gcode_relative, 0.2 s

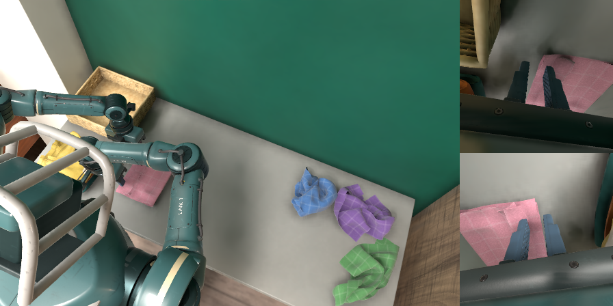R 323 144 813, 9 -14 -99, -2 99 -14, 21. L 428 151 812, -15 -14 -98, 2 -99 14, 21. Base. Camera -15 -329 1911, 46 15 -88, 39 -92 5

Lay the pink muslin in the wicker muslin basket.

T1 G91 G1 X-0.2 Y-4.3 Z22.2 A2.8 B0.1 C-0.1 S29.7
T2 G91 G1 X-0.5 Y-4.2 Z22.1 A2.5 B0.0 C-0.4 S31.2
